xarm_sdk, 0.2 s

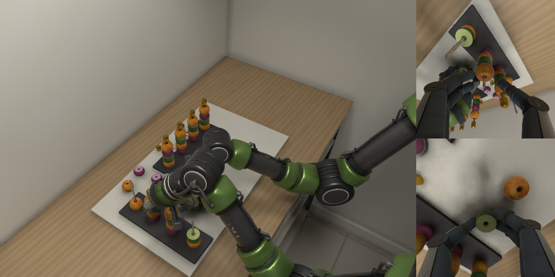R 591 11 39, 0 0 -100, -77 -64 0, 26, tips 0 -22 145, 12 20 146, -12 22 146. L 603 112 147, 21 -25 -94, 79 62 1, 41, tips 0 30 145, 12 -28 146, -12 -28 147. Base. Camera 300 519 900, 30 -63 -71, -90 -43 0
right.set_servo_cartesian([591.2, 10.9, 38.7, 180.0, 0.1, -50.2])
right.set_gripper_position(175)
right.move_thumb(0.0, -22.1, 144.8)
right.move_index(11.5, 19.8, 146.3)
right.move_middle(-11.5, 22.0, 146.3)
left.set_servo_cartesian([602.8, 111.9, 147.3, 179.4, 19.2, 128.1])
left.set_gripper_position(276)
left.move_thumb(0.0, 30.2, 145.2)
left.move_index(11.5, -27.7, 146.2)
left.move_middle(-11.5, -28.0, 147.0)
base.move(0.0, 0.0, 0.0)

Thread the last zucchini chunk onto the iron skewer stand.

right.set_servo_cartesian([612.5, 20.6, 80.2, 179.9, 0.1, -48.9])
right.set_gripper_position(77)
right.move_thumb(0.0, -15.5, 142.8)
right.move_index(11.5, 14.1, 144.4)
right.move_middle(-11.5, 16.2, 144.9)
left.set_servo_cartesian([608.7, 119.3, 169.0, 178.6, 13.8, 120.2])
left.set_gripper_position(218)
left.move_thumb(0.0, 25.6, 145.2)
left.move_index(11.5, -23.6, 146.2)
left.move_middle(-11.5, -22.4, 146.0)
base.move(0.1, 0.1, 0.0)
